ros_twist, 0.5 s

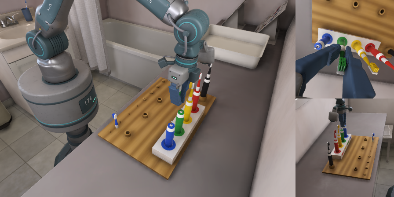R 640 -120 207, -1 2 -100, 37 93 1, 12. Camera 666 -603 616, -21 73 -65, 96 28 0

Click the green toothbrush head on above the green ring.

twist: {linear: {x: 0.024, y: -0.006, z: -0.006}, angular: {x: 0.00, y: 0.00, z: 0.00}}
gripper: {position: 0.000}
